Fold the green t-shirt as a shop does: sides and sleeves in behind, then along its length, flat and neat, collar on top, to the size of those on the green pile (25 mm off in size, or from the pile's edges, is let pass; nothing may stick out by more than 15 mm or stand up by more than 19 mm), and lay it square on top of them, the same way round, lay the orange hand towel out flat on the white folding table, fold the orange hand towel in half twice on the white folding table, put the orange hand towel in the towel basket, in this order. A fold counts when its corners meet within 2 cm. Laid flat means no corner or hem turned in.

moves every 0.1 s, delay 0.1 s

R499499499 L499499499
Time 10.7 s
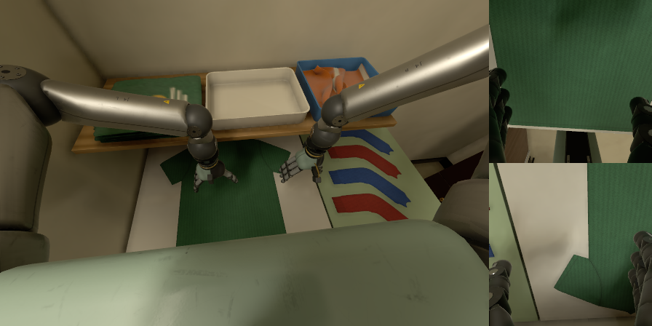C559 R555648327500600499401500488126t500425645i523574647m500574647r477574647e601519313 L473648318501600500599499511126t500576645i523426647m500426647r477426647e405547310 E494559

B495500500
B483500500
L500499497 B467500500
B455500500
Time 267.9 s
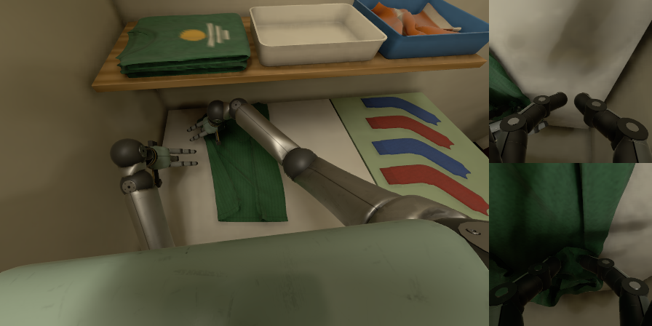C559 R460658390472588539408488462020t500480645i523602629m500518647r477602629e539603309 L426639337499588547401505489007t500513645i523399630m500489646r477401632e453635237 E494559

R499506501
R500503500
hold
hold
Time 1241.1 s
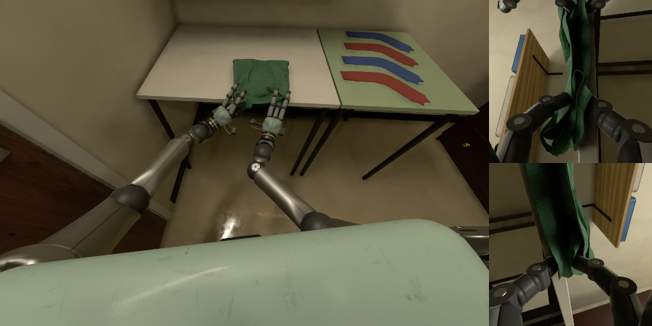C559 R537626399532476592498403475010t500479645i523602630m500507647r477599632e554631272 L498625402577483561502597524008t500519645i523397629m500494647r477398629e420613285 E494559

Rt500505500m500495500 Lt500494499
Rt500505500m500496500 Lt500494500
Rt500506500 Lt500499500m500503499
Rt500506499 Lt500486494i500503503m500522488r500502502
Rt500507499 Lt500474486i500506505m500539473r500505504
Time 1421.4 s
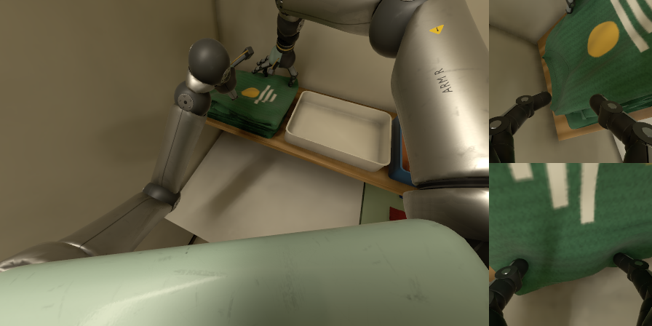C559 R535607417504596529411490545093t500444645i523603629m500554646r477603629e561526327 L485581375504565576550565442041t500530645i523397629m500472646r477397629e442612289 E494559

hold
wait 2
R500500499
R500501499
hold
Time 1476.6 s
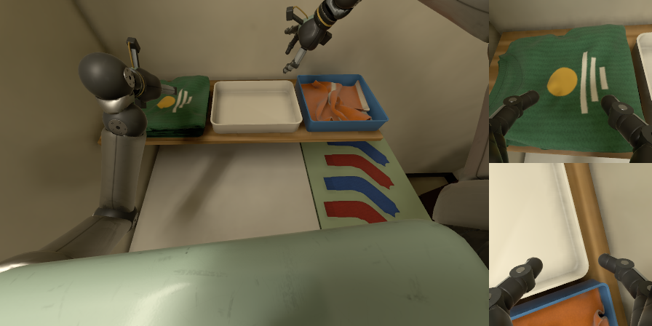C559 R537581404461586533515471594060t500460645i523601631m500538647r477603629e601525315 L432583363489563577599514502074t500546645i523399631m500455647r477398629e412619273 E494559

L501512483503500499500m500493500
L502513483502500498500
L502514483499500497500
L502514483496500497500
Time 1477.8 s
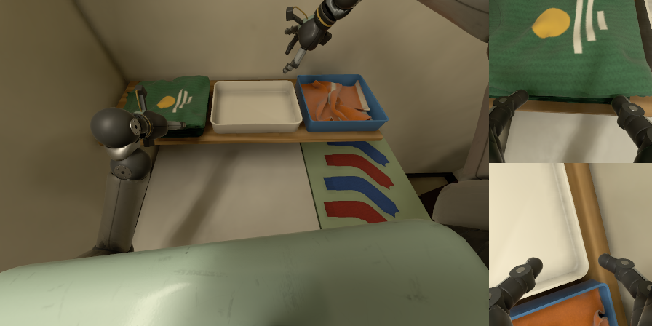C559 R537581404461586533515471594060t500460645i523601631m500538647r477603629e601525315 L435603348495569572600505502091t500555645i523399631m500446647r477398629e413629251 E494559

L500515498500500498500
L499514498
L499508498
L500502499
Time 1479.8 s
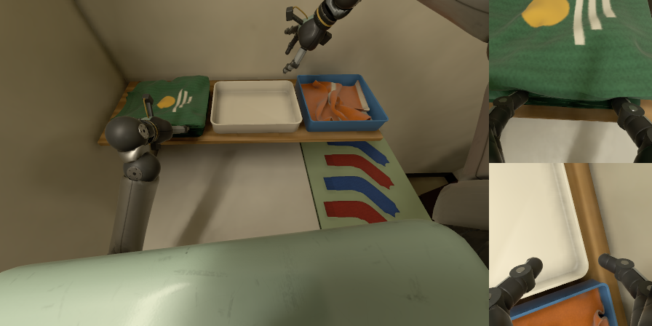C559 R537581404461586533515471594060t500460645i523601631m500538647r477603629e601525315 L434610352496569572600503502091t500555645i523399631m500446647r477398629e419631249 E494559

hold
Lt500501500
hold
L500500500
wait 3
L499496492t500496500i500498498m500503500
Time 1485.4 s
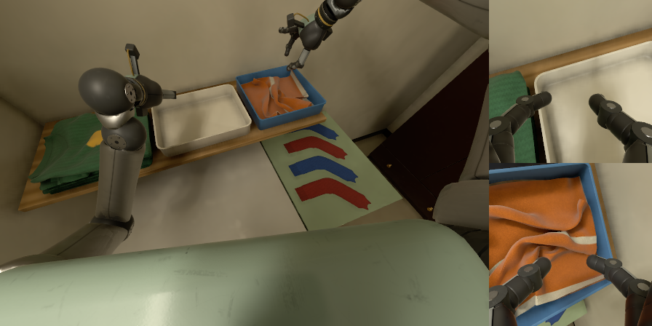C559 R539581406461586533486460590038t500470645i523599632m500526646r477601630e600523315 L434581361490558580599514503040t500529645i523397629m500472646r477397629e410619271 E494559

R502501504506488495500t500501500i500503497m500502501r500501500
R502501505506487495500
R502500505506486495500i500508493m500517505
R503500506507486494500i500507494
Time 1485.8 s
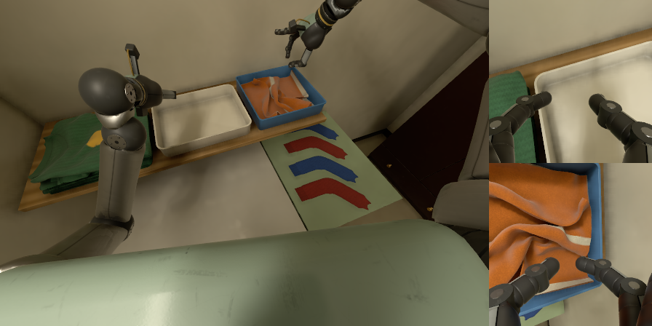C559 R540582409461586532463454581028t500475644i523598633m500521646r477602630e597522316 L434581361490558580599514503040t500529645i523397629m500472646r477397629e410619271 E494559

R503502506507486494500i500504496
R502502506506486494500
R502502507506485494500e488494503
R503502507507485494500e489496504
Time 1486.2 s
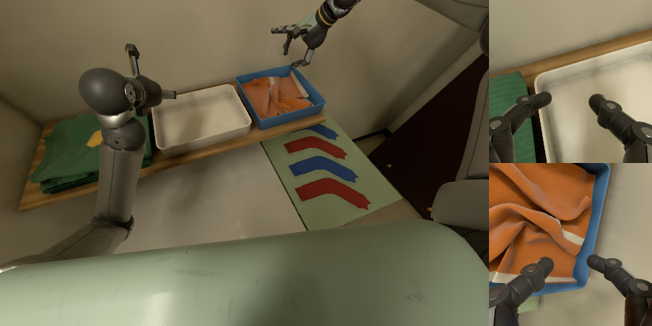C559 R541583412462587532443450566035t500473645i523602629m500526647r477602629e594521317 L434581361490558580599514503040t500529645i523397629m500472646r477397629e410619271 E494559

R503502507507485494500e489499505
R503503508508487494500
R503503508508487494500
R503505508509487494500
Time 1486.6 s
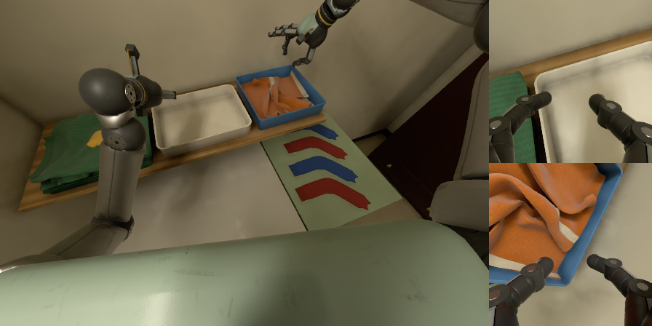C559 R543585417462586534426450546035t500473645i523602629m500526647r477602629e592520318 L434581361490558580599514503040t500529645i523397629m500472646r477397629e410619271 E494559

R503507509509488494500
R503508510509489494500
R502509511509490494500
R502510511508490494500
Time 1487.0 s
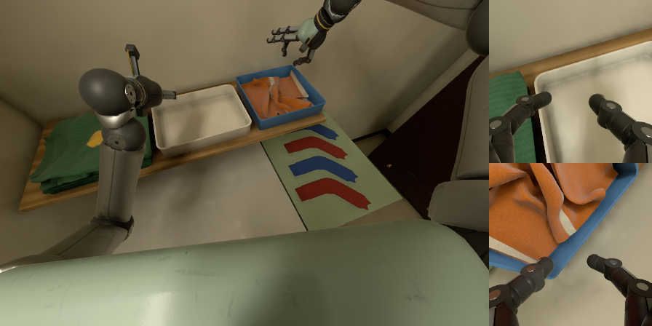C559 R544588421463585537416452527035t500473645i523602629m500526647r477602629e591521319 L434581361490558580599514503040t500529645i523397629m500472646r477397629e410619271 E494559

R502510511508489495500
R502509511508490495500
R502510511508491495500
R502510510507491495500
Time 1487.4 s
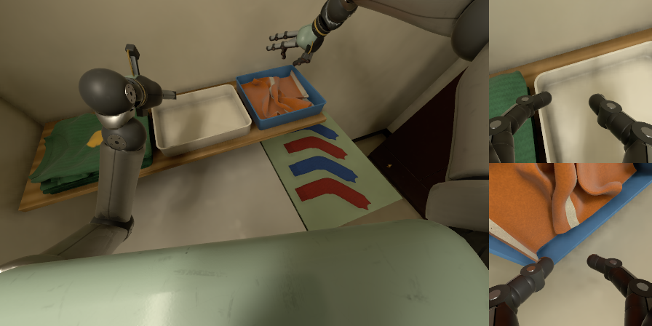C559 R545593427464583542410458506035t500473645i523602629m500526647r477602629e588525321 L434581361490558580599514503040t500529645i523397629m500472646r477397629e410619271 E494559

R502510510507491495500
R501510511507491496500
R501510510507492496500
R501505505
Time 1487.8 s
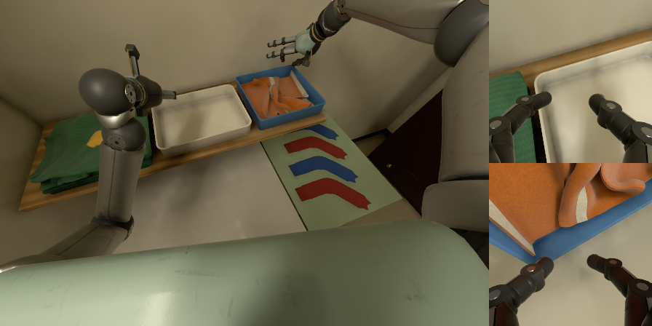C559 R546598432463582545407463491035t500473645i523602629m500526647r477602629e586528323 L434581361490558581599514503040t500529645i523397629m500472646r477397629e410619271 E494559

R501501500501499499500
hold
hold
hold
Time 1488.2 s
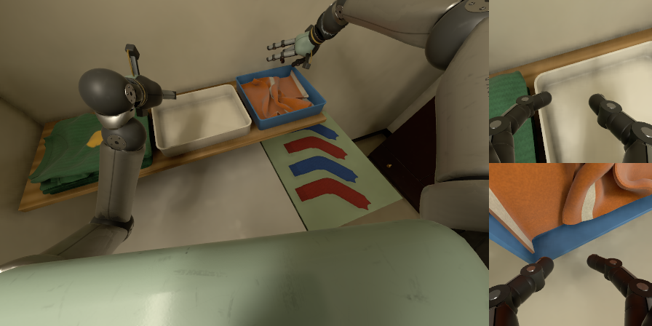C559 R547599434464581546407466486035t500473645i523602629m500526647r477602629e585529323 L434581361490558581599514503040t500529645i523397629m500472646r477397629e410619271 E494559

hold
R499500498
R497502498
R495503498
R495502497
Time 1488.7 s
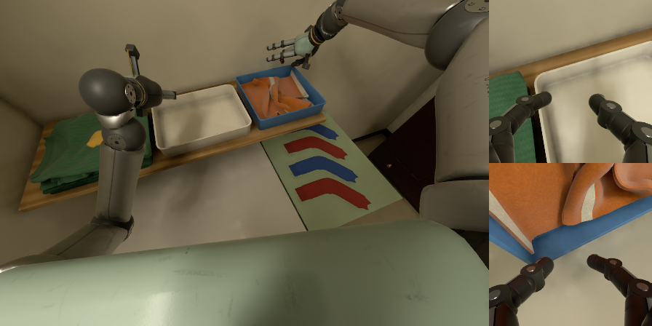C559 R546600434464581546407466486035t500473645i523602629m500526647r477602629e585530323 L434581361490558580599514503040t500529645i523397629m500472646r477397629e410619271 E494559

R495502497501501500500
R496503497
R496504497
R496503498
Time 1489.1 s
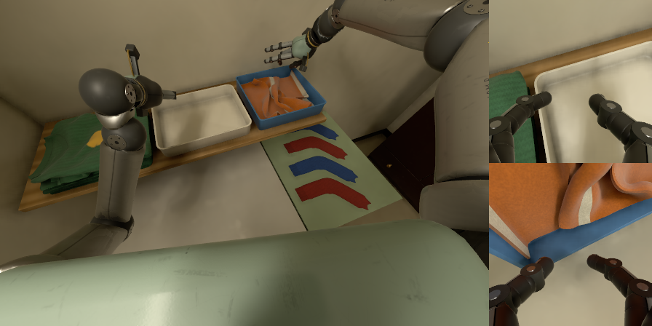C559 R544602434464580547407466487035t500473645i523602629m500526647r477602629e586530324 L434581361490558580599514503040t500529645i523397629m500472646r477397629e410619271 E494559

R496503498
R496503498500501499500
R496504498
R496504498
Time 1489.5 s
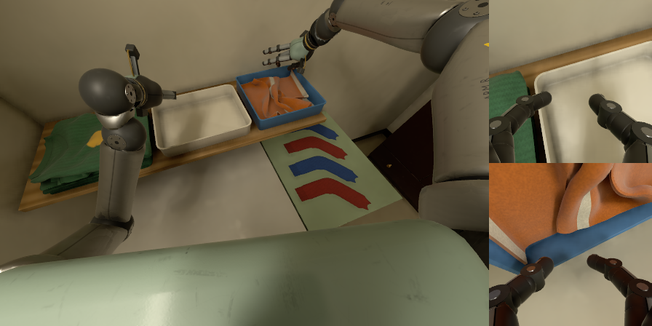C559 R542603434465581548406467488035t500473645i523602629m500526647r477602629e585531324 L434581361490558580599514503040t500529645i523397629m500472646r477397629e410619271 E494559

R496504498
R497503498
R497503497500501500500
R497504498
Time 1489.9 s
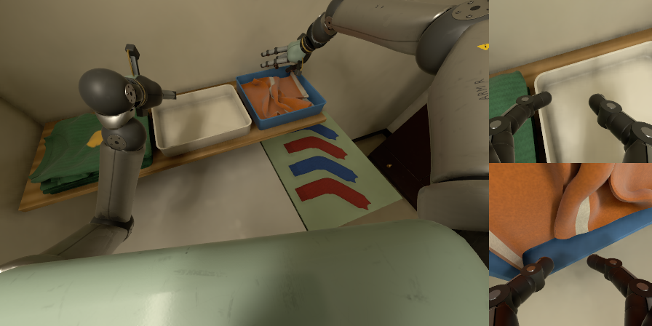C559 R541606433465581547406467488035t500473645i523602629m500526647r477602629e584532324 L434581361490558580599514503040t500529645i523397629m500472646r477397629e410619271 E494559

R498505498
R498505498
R498504498
R498504498501501499500
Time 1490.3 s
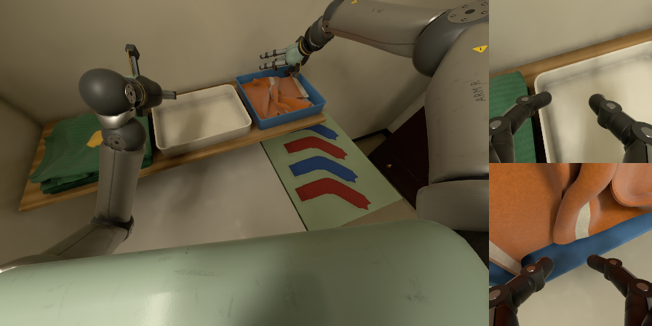C559 R540608433465581548406467489035t500473645i523602629m500526647r477602629e584533325 L434581361490558580599514503040t500529645i523397629m500472646r477397629e410619271 E494559

R498504498
R499504498500500500500
R499504499
R498505499
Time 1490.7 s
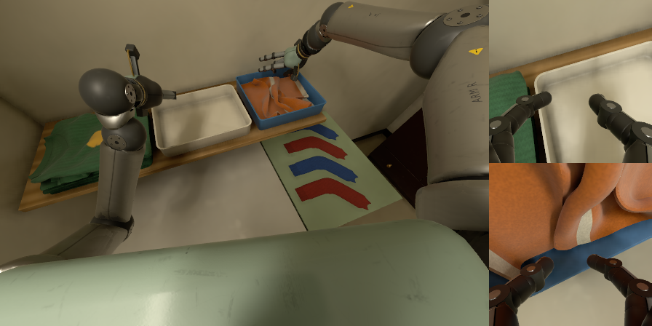C559 R540610433466581548406467489035t500473645i523602629m500526647r477602629e583535325 L434581361490558580599514503040t500529645i523397629m500472646r477397629e410619271 E494559

R498505498
R499504498
R499504498
R499504498
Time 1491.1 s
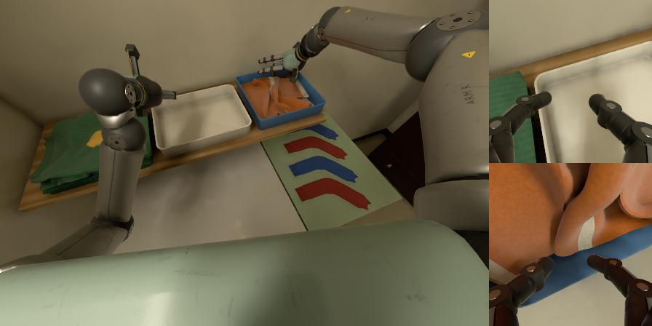C559 R539613433466581548406467489035t500473645i523602629m500526647r477602629e583536325 L434581361490558580599514503040t500529645i523397629m500472646r477397629e410619271 E494559

R499504499
R500505499
R500505498
R499505498
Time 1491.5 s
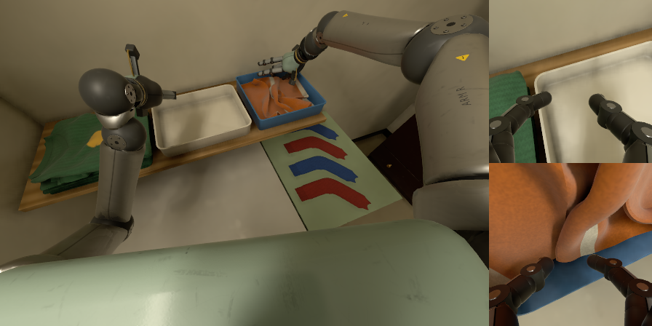C559 R539615434466581548406467489035t500473645i523602629m500526647r477602629e582537326 L434581361490558580599514503040t500529645i523397629m500472646r477397629e410619271 E494559

R499505498
R499504498
hold
hold
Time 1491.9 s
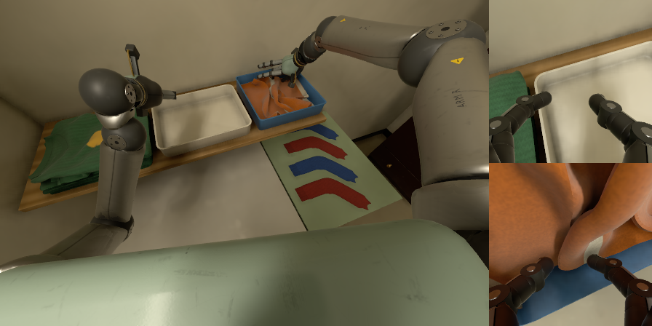C559 R539618434466581548406467489035t500473645i523602629m500526647r477602629e582539326 L434581361490558580599514503040t500529645i523397629m500472646r477397629e410619271 E494559

R500499498t500501500m500499500
R500499498500500501500t500504500m500496500
R500500498t500505500m500495500
Rm500495500
R500500498500500501500t500505500m500495500
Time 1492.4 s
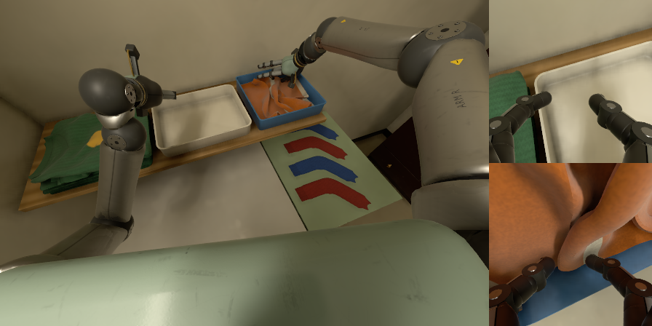C559 R539618434465581548406467489029t500476645i523602629m500522647r477602629e583539326 L434581361490558580599514503040t500529645i523397629m500472646r477397629e410619271 E494559

R500500498t500505500m500495500
R500500498m500495500
R499500498500500501500t500505500m500495500
R499500498t500504500m500495500
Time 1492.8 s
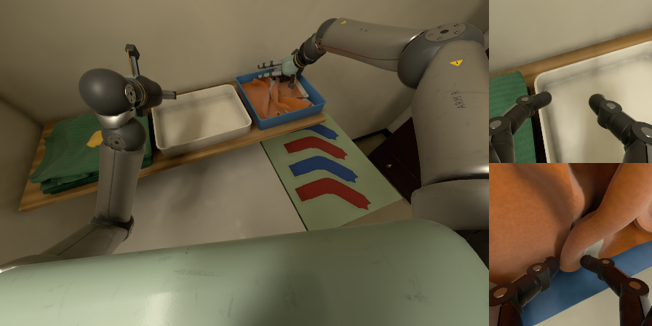C559 R538618434465580548407466489019t500480645i523602629m500517647r477602629e583540326 L434581361490558580599514503040t500529645i523397629m500472646r477397629e410619271 E494559

R500501498t500505500m500495500
R500500498500500501500t500505500m500495500
R500500498m500495500
Rt500505500m500494500
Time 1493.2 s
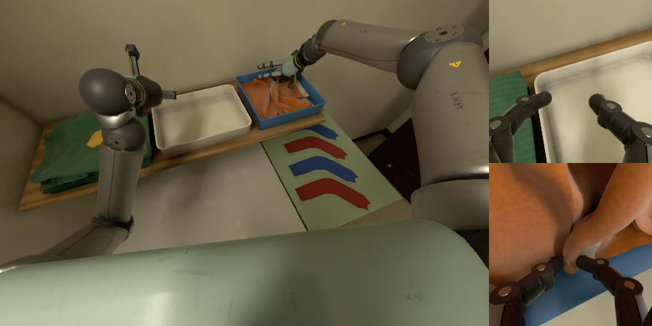C559 R538619434464580548407464489011t500484645i523602629m500513647r477602629e583540326 L434581361490558580599514503040t500529645i523397629m500472646r477397629e410619271 E494559

Rt500505500m500494500
Rt500505500m500493499
Rt500506500m500492499
Rt500506499m500491498
Rt500508497i500499501m500486494r500499501
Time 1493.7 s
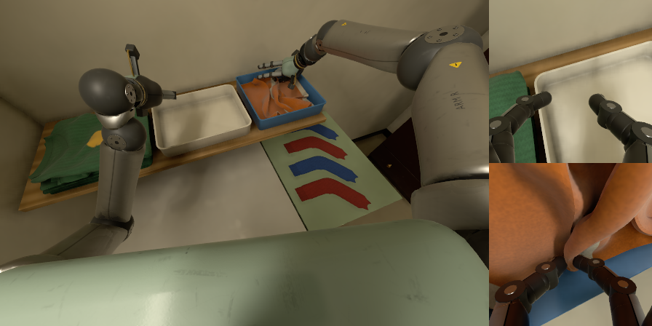C559 R538619434463580548407464489004t500488646i523602629m500509649r477602629e583540326 L434581361490558581599514503040t500529645i523397629m500472646r477397629e410619271 E494559

Rt500522489i500497503m500467480r500495504
R500500498t500532480i500494505m500454464r500494505
Rt500534477i500494505m500451458r500494505
Ri500494505m500452459r500494505
Ri500494505m500452460r500494505
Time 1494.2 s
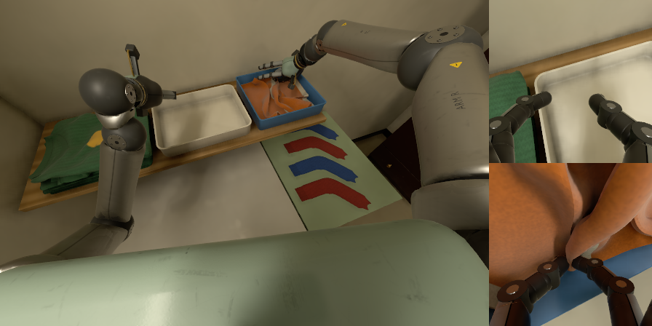C559 R538619434463580548407464489000t500490645i523597633m500508648r477597634e583540326 L434581361490558580599514503040t500529645i523397629m500472646r477397629e410619271 E494559

Ri500493505r500493505
Ri500493505r500493504
Ri500493504r500496503
R500497498i500493504r500495503
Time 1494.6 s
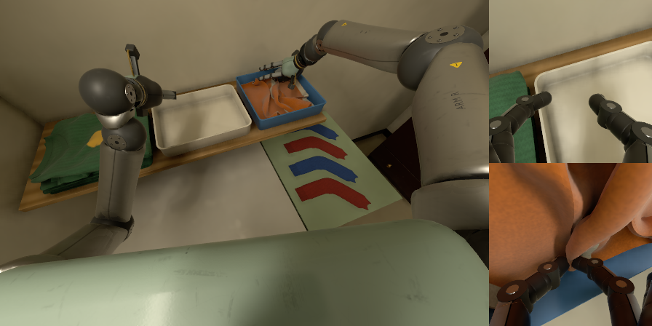C559 R538619434463580548407464489000t500490645i523590639m500508648r477588640e583540326 L434581361490558580599514503040t500529645i523397629m500472646r477397629e410619271 E494559

R500492497500501501500i500494503r500495503
R500486496500501502500i500494503r500498501
R500483495499500502500i500494503r500498501
R499482494499500503500i500495503r500498501
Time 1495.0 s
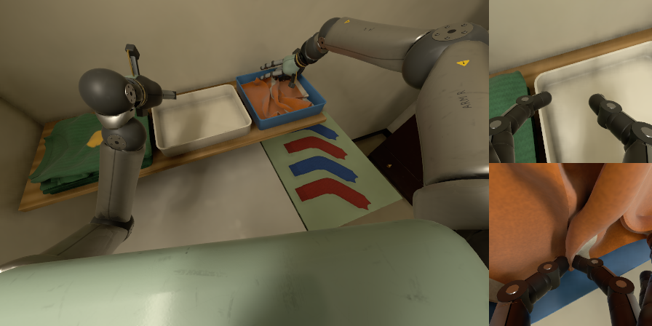C559 R539615433462579548408462490000t500490645i523583643m500508648r477585642e586538325 L434581361490558580599514502040t500529645i523397629m500472646r477397629e410619271 E494559

R500481493500500504500i500496502
R501482492500500505500
R500482492499500505500i500499500r500498501
R501484492499500505500
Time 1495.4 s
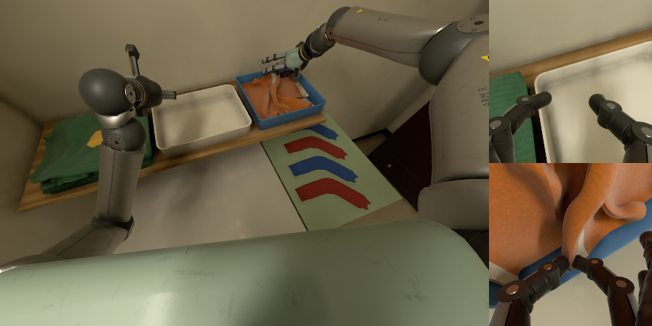C559 R539608430457577547410457490000t500490645i523578645m500508648r477583643e591535323 L434581361490558581599514502040t500529645i523397629m500472646r477397629e410619271 E494559

R501485493500499504500
R500488494500499503500
Rr500499500
hold
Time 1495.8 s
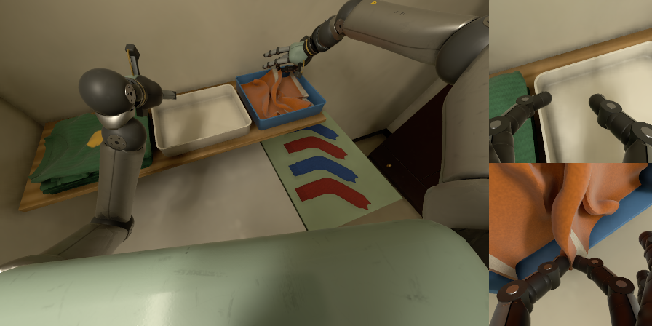C559 R539603428453575547413452490000t500490645i523578645m500508648r477582644e594534321 L434581361490558580599514502040t500529645i523397629m500472646r477397629e410619271 E494559

R499499498r500499500
Rr500497501
R500496497500501501500
R500491494499503503500
R500486491498504504500
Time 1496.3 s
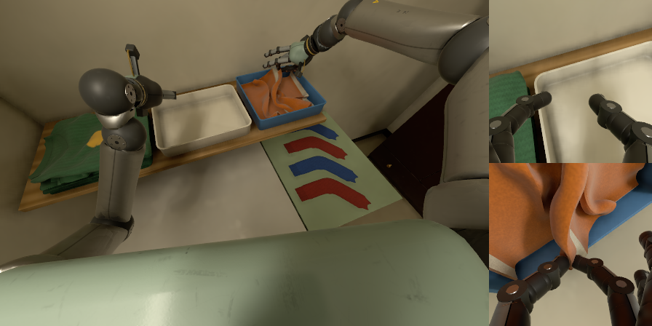C559 R539602428453575547413451491000t500490645i523578645m500508648r477578645e596534320 L434581361490558580599514503040t500529645i523397629m500472646r477397629e410619271 E494559

R500484490498504504500
R500484490498504504500
R499483490498505505500
R499483490498505505500
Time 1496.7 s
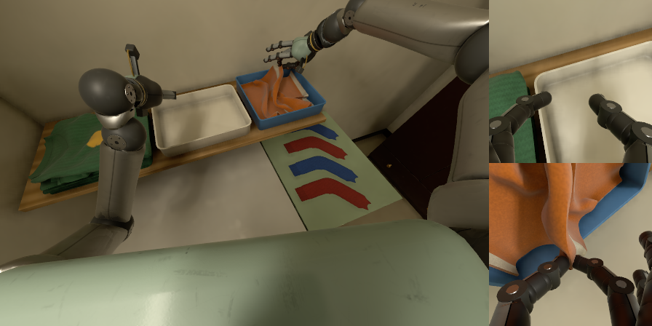C559 R539596425451573547416446497000t500490645i523578645m500508648r477578645e599532318 L434581361490558581599514502040t500529645i523397629m500472646r477397629e410619271 E494559

R500483490498505505500
R500482490498505505500
R500482489498505505500
R499481489498505505500e507494493
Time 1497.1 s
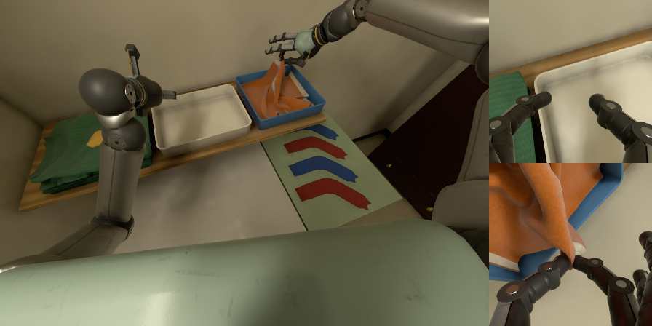C559 R539589421450571549420440505000t500490645i523578645m500508648r477578645e604531314 L434581361490558580599514502040t500529645i523397629m500472646r477397629e410619271 E494559

R499480489498506506500e507494493
R498480489498506506500
R499480489498506506500t500533478
R499480489499506507500
